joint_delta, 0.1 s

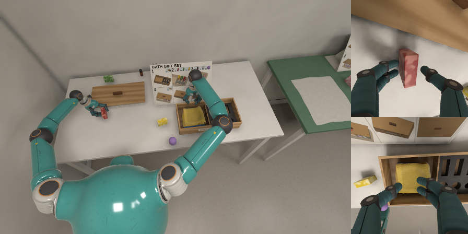R joints 80 74 -60 76 -87 94 -70, 529 -412 174, 1 1 -100, 0 -100 -1, 30, tips 0 -24 145, 12 23 147, -12 23 147. L joints 79 47 -68 57 -79 71 -56, 613 205 45, 7 -33 -94, 20 -92 33, 46, tips 0 32 145, 12 -31 146, -12 -31 147. Torso joints 476. Base. Camera -106 -244 1101, 50 -5 -86, -12 -99 -2

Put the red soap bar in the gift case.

R500500500500500500500501t500500500i500500500m500500500 L500500500501500500501494t500495500i500505500m500505500
